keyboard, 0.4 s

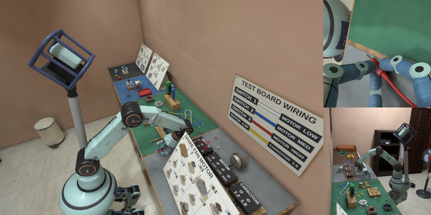R -85 872 710, -69 73 -4, 73 69 3, 9, tips 0 -11 143, 13 5 144, -12 4 143. Base. Camera 899, -5 59 80, 100 9 0

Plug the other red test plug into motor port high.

> r30 x9 index 2 0 1 middle -3 0 2
